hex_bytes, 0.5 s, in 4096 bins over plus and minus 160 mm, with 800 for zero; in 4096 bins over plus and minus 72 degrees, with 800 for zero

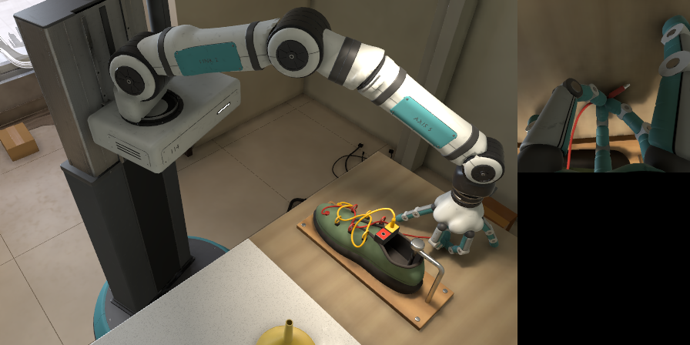R 422 815 629, 0 100 0, -34 0 -94, 0, tips 0 -8 135, 103 -33 137, 5 6 136, -6 5 135, -105 -34 136. Base. Camera 825, 0 69 73, 100 0 0

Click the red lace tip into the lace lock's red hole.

7FB8056BB800800800FFF8008008008008008008008008008008008008078017FC800800800
